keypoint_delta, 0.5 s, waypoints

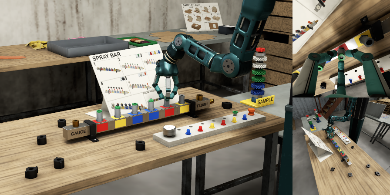R 86 543 1858, 0 100 0, 90 0 -44, 26, tips 0 -21 152, 19 11 152, -19 11 152. Base. Camera 647, 0 28 96, 100 0 0

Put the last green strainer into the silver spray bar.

R507475500497500502505500498t500498500i501500500m499500500 B500500500
